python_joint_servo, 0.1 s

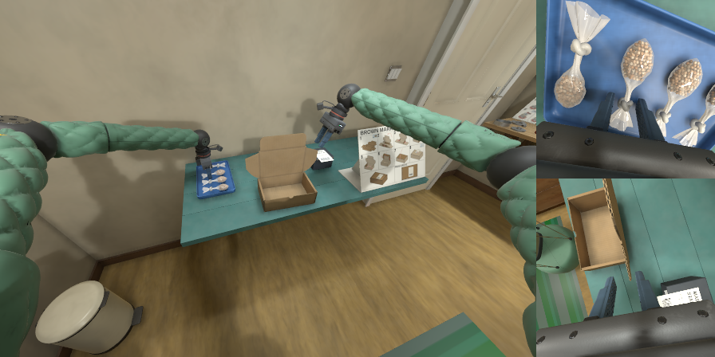R joints 86 40 -80 83 108 -86 -64, 885 -162 232, -13 39 -91, 95 30 -1, 31. L joints 96 46 -117 83 97 -68 -27, 880 384 19, 0 0 -100, -88 -47 0, 34. Torso joints 623. Base. Head 4 39. Camera 150 14 614, 77 6 -64, 8 -100 0
right.servo_j([1.504, 0.692, -1.398, 1.446, 1.884, -1.501, -1.117])
right.gripper.move(0.031)
left.servo_j([1.682, 0.811, -2.050, 1.457, 1.691, -1.182, -0.479])
left.gripper.move(0.034)
torso.move(0.623)
base.move(0.000, 0.000, 0.000)
head.move(0.076, 0.678)

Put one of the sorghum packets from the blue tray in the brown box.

left.servo_j([1.683, 0.813, -2.050, 1.462, 1.686, -1.176, -0.475])
left.gripper.move(0.009)
